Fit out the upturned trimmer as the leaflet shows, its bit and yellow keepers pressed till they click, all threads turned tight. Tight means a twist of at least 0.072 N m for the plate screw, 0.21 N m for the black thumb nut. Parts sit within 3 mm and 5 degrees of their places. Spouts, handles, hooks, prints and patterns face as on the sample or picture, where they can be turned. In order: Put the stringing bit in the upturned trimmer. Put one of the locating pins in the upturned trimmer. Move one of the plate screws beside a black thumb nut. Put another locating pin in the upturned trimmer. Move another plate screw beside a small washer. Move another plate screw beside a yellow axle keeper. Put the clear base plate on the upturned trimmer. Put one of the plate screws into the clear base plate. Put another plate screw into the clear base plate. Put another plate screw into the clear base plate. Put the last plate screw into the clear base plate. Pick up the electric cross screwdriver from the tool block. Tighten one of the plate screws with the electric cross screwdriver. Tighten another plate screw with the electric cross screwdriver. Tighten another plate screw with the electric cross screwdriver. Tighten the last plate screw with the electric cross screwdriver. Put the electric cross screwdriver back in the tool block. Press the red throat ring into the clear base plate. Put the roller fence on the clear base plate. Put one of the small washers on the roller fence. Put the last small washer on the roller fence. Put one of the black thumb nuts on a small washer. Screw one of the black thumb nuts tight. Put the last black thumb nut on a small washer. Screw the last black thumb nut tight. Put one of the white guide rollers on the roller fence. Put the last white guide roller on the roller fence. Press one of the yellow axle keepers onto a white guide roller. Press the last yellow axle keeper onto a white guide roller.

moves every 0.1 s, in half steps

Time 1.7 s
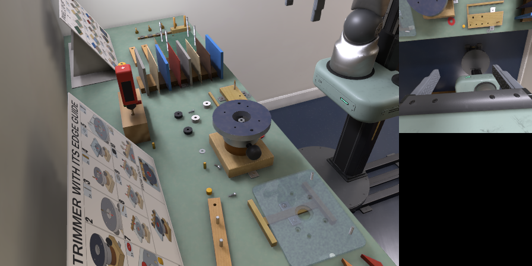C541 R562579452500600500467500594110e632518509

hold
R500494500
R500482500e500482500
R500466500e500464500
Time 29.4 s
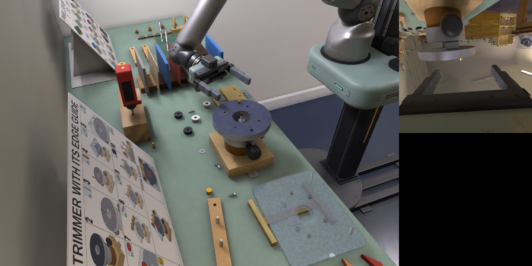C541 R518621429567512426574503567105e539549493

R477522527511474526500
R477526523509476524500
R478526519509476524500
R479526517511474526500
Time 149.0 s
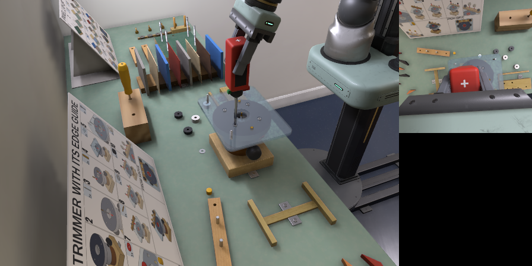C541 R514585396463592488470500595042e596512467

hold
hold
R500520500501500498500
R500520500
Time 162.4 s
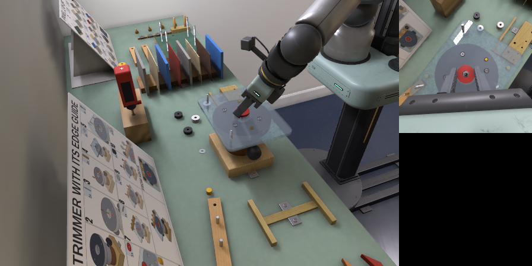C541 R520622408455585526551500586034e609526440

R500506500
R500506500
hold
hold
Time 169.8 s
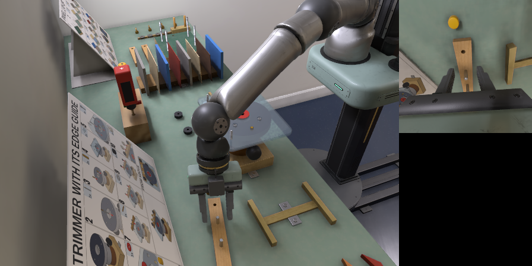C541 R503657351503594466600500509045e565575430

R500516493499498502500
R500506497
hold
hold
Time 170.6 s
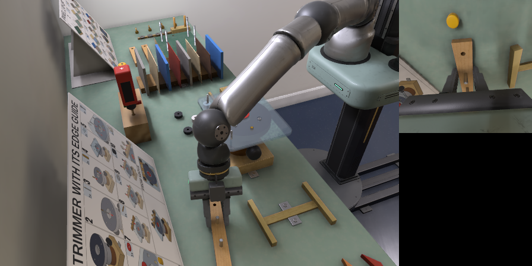C541 R503659350503594466599501510029e564577430

hold
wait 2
R500488503
R501474508
R501450516
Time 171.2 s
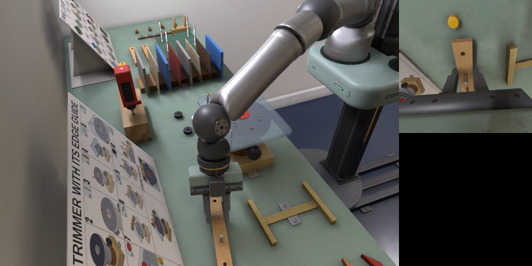C541 R504655351503594466599500510029e565574430

R499430524500496500500
R499414534500492500500
R501410541501492498500
R502410547501490498500e515430527
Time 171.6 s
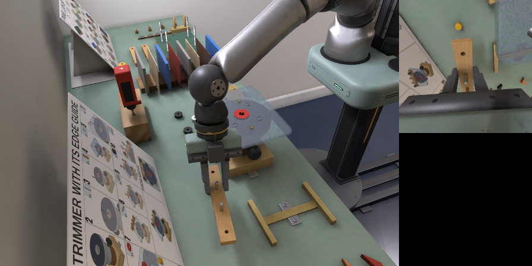C541 R504636359505594466599500515029e567559435

R500414553500490500500
R501422561500490500500
R501430571501490498500
R501442581501490498500
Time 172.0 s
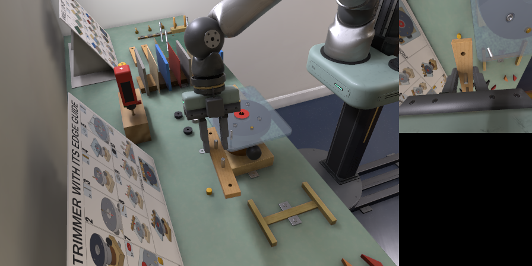C541 R504619374508594467597500523029e570543443

R499452587500490500500
R500464593500490500500
R502476597501490498500
R502486597501492498500
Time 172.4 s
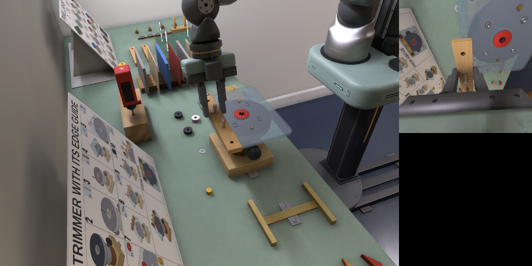C541 R504612395510594467595500530029e573530455

R500496593500492500500
R500506573
R501514548
R500516523
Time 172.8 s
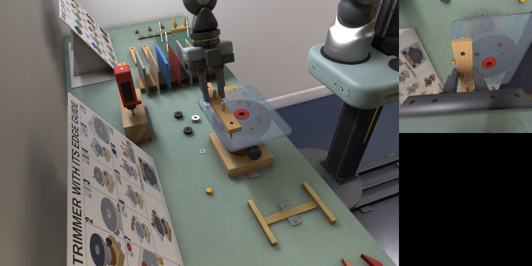C541 R504614409511594467594500533029e574524462

R500514507
hold
hold
hold
R498502499500498500500
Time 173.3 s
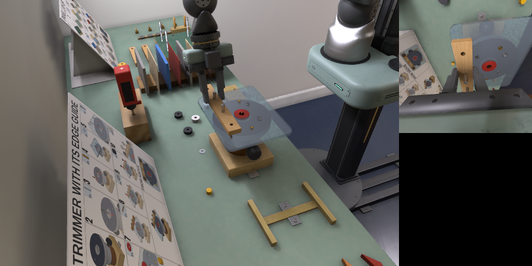C541 R504615409511594468594500533029e573525462

R498504499
R500508500
R500510500
R500510500
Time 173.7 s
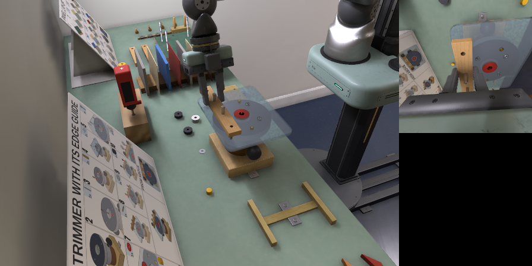C541 R504617409511594468594500534029e573525462

R500510500
R500512500
R500512500
R501510498
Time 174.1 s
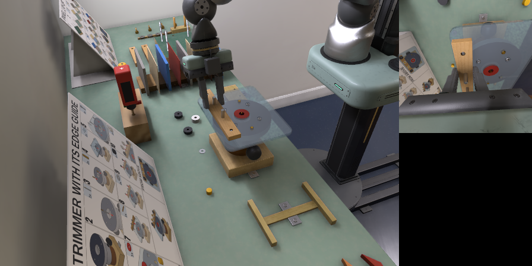C541 R504620409512594468594500534029e572526462

R501510498
R500510500
R500510500
R500510500
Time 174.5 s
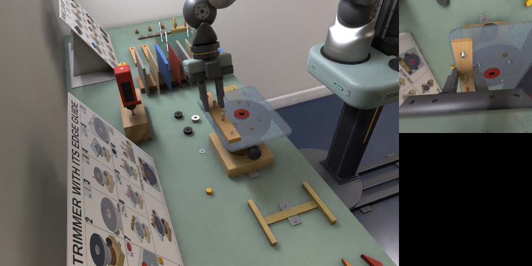C541 R504622409511594468594500534029e571527461

R500510500
R500506500
hold
hold
R500502500500500500510
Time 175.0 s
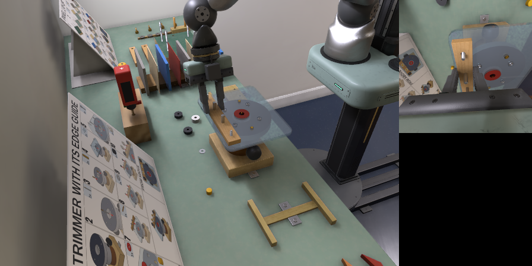C541 R504623409511594468594500534029e571527461

R500502500500500500509
hold
hold
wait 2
R500484500
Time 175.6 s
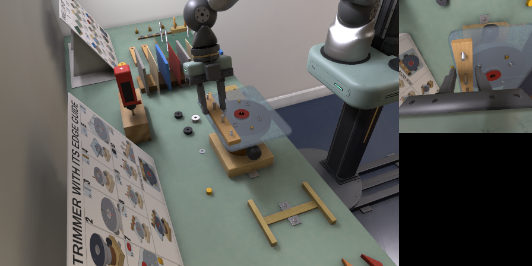C541 R504623409511594468594500534038e571527461

R500466500
R500450500500498500500
R500438500501494498500
R500422500501486498500
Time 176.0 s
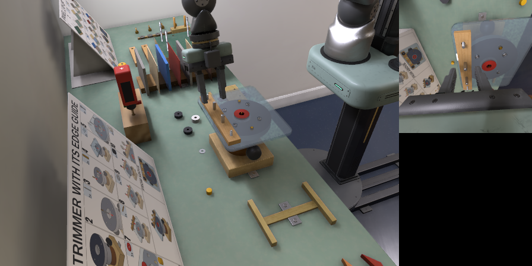C541 R504613409512594468593500536038e573525463

R493410500501478498500
R474416505501472496500
R454434508499468494500
R432464511499470494500
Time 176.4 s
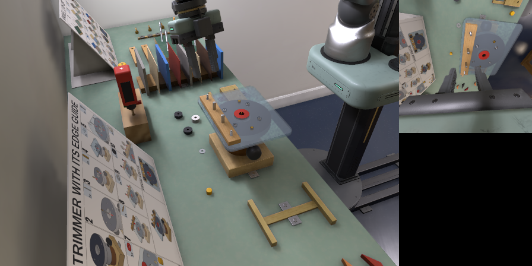C541 R498595410521594472584498554038e568528464

R419494511499472494500
R432536511498470493500
R456574509495468494500
R480594503493468492500
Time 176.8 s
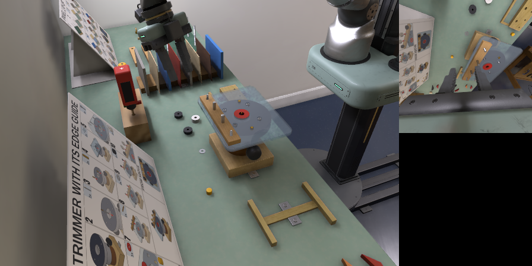C541 R485601412531592476569495572038e549548463

R497602500493468492500
R510602500493470492500
R517598498493470492500
R520600497492470494500
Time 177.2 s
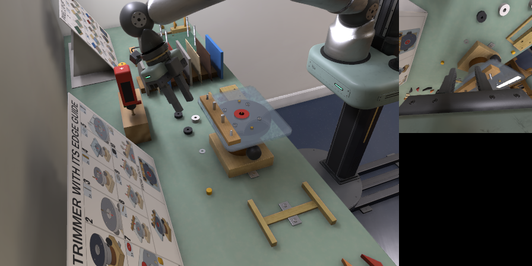C541 R486623412542589481549496587038e543561461

R520598497492470494500e489550484
R522594497493474492500e489554484
R521590496493480492500e491550488
R518574499495488496500
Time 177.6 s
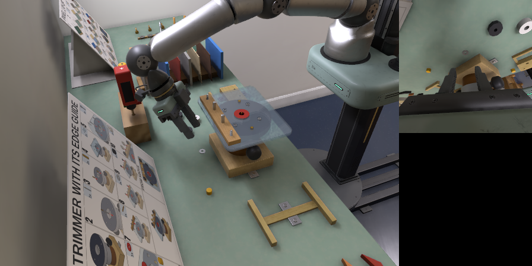C541 R491645412550585484531499595038e541573458

R514556498498494499500
R511536498
R506522499
R504506498
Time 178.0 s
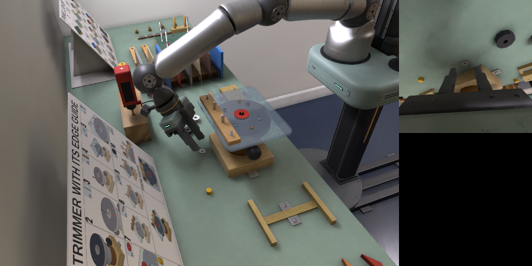C541 R493654411551585485528500596038e541575457

hold
hold
hold
R506510499500500500488
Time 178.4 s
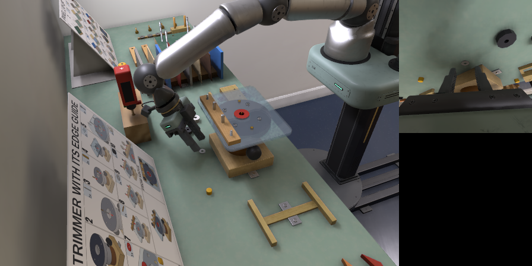C541 R493654411551585485529500596037e541575457

R512520497
R514522495
R511518496
R508514496
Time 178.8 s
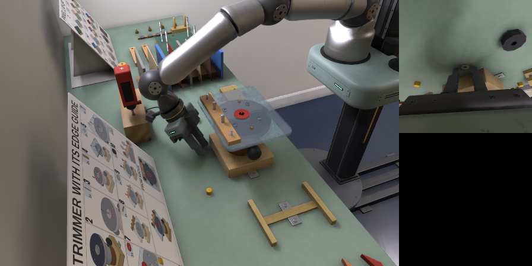C541 R496658410551585485528500596026e541575456

R506508499
R503504500
hold
hold
R500502500500500500474
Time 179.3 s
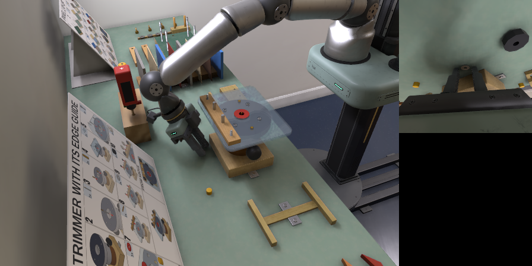C541 R496659410551585485528500596026e542574456

hold
hold
hold
hold
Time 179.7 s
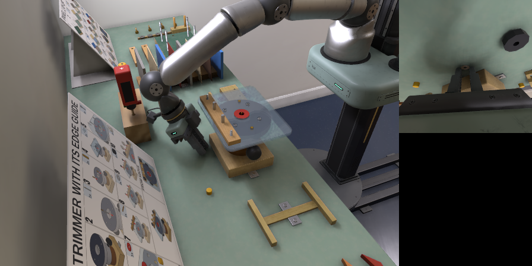C541 R496659410551585485528500596015e542574456

hold
R492484504
R482464507502500501500
R470440510505498504500
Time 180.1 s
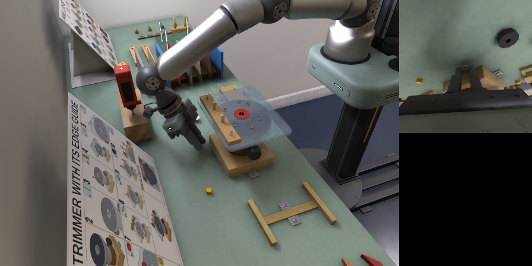C541 R494653411550585486528499596015e541574456

R462424514506500505500
R462416517502506507500
R468412519498512506500
R481408518495516506500
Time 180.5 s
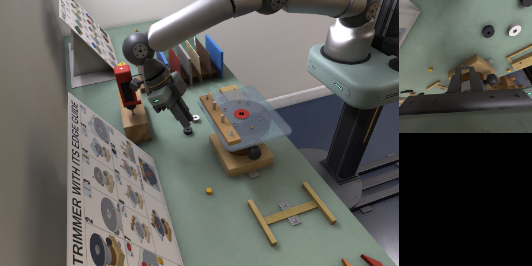C541 R486634415545588484534500594015e541569460

R495410519494516505500
R521414519493516500500
R543426516494516495500
R564446511499512492500
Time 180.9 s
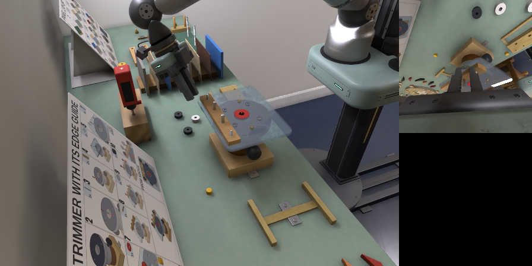C541 R493617419543587474546504589015e548548466

R574468509503508490500
R552490504503504492500
R523500503
R506508499501498498500
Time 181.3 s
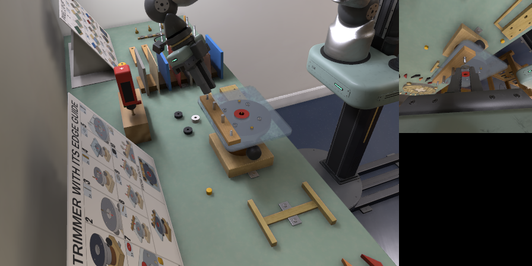C541 R502615420546585474548500588015e555538467

R501510498
hold
hold
hold
R500504500
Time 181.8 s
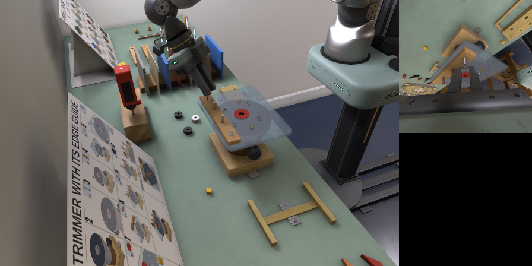C541 R502616419546585475547500588015e555539467

R500506500
R500512500
R500516500
R500516500
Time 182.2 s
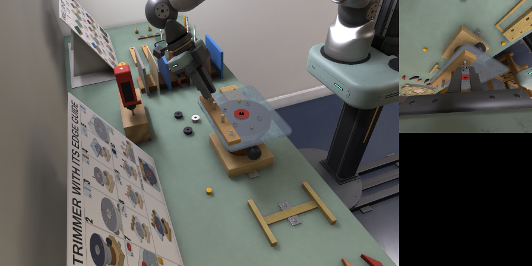C541 R502618419546585475547500588015e554539466

R500514500
hold
R500502500
hold
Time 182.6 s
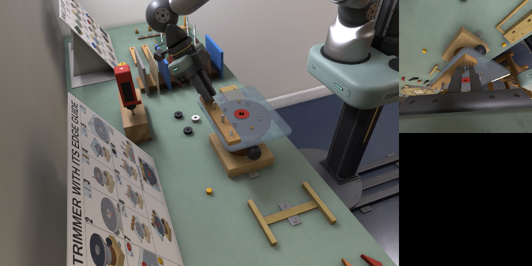C541 R502620419546585475547500588015e554540466

hold
R500500500500500500510
R500500500500500500509
hold
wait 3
